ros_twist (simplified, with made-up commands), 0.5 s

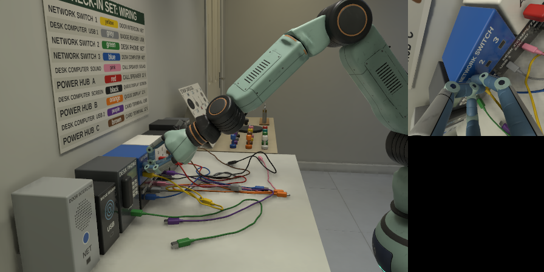R 656 124 111, 82 1 -57, -57 0 -82, 2, tips 0 11 133, 5 -5 140, -4 -9 138. Base. Camera 354 903 381, 18 -96 -22, -98 -19 -1

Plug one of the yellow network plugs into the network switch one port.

twist: {linear: {x: -0.010, y: 0.000, z: 0.001}, angular: {x: 0.00, y: 0.00, z: 0.00}}
gripper: {position: 0.001}
thumb: {thumb_x: 0.000, thumb_y: -0.035, thumb_z: 0.025}
index: {index_x: 0.043, index_y: 0.026, index_z: 0.042}
middle: {middle_x: -0.043, middle_y: 0.024, middle_z: 0.043}
cmd_vel: {linear: {x: 0.000, y: 0.000}, angular: {z: 0.000}}
